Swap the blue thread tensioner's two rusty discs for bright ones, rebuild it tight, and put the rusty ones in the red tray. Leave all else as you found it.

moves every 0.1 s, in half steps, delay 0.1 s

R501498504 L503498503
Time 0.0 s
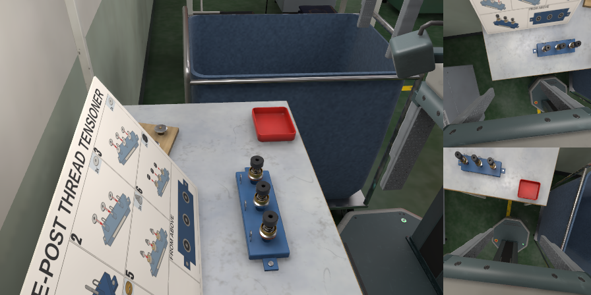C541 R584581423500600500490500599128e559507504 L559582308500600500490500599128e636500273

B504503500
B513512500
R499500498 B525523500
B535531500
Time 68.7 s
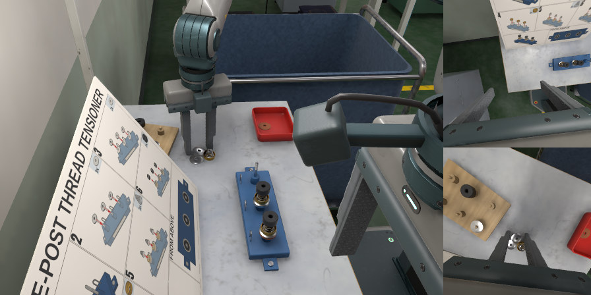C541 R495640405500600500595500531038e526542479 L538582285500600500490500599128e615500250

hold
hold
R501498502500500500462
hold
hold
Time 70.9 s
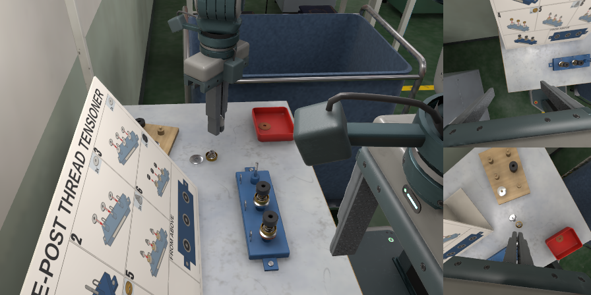C541 R506618395499600500555500583004e528529474 L539582285500600500490500599128e615500250

R584504424499410498500
R567518441499424498500
R547526460499446498500
R528526478500468500500
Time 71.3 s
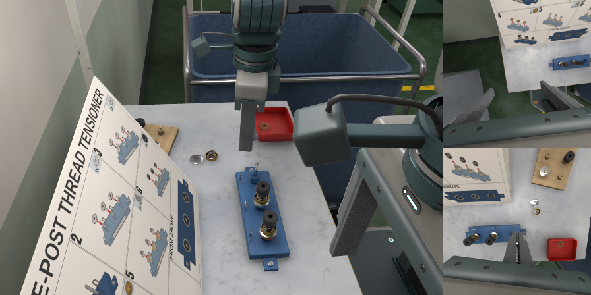C541 R520618381500600500505500600004e526530463 L538582285500600500490500599128e615500250

R512518491498486501500
hold
R503504501
hold
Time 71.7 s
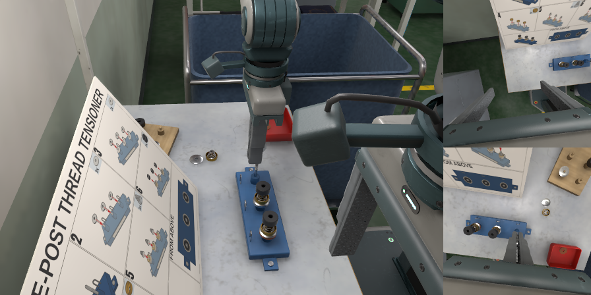C541 R523621378500600500491500600004e525532460 L538582285500600500490500599128e615500250

hold
hold
R500488511
R497478525
R487480555
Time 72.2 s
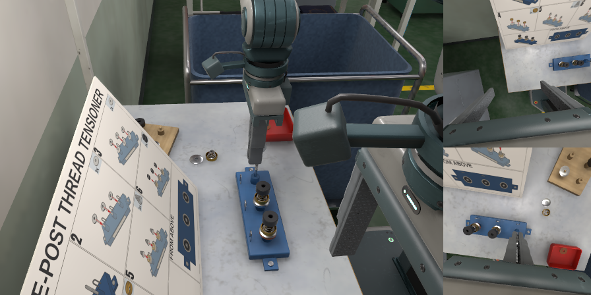C541 R523621378500600500491500600004e525533461 L538582285500600500490500599128e615500250

R481492583
R475520605e507514594
R475546609e508528596
R478574591e503544568
